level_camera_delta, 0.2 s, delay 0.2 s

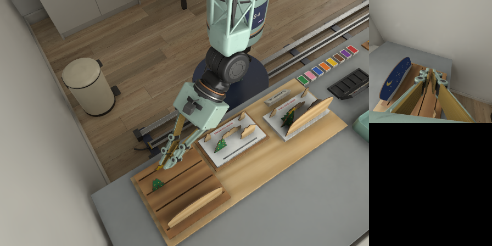R -114 783 335, -53 69 -49, -69 -1 72, 7. Camera 965, -7 86 51, 100 8 0

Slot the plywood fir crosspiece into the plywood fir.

R472518482498497500502
